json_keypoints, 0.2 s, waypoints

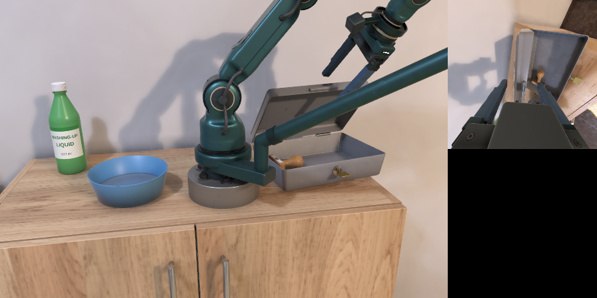R 220 -137 202, 14 62 -77, -46 -65 -60, 64. Camera -577 -439 360, 75 57 -34, 60 -80 -3
{"arm": {"points": [203.1, -211.1, 294.5, 239.6, -109.6, 227.2, 200.7, -164.1, 176.4]}}

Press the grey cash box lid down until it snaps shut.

{"arm": {"points": [191.2, -230.0, 271.4, 226.0, -128.4, 203.3, 186.9, -183.4, 153.2]}}
